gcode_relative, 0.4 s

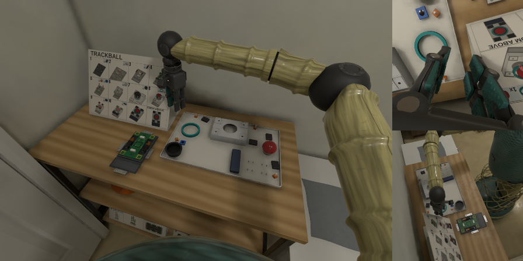R 694 279 929, 0 0 -100, 52 86 0, 34. Base. Camera 129 23 1375, 68 20 -70, 29 -96 0

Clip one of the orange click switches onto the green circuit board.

G91 G1 X39.8 Y-27.2 Z-1.5 A-0.3 B0.2 C16.2 S33.9
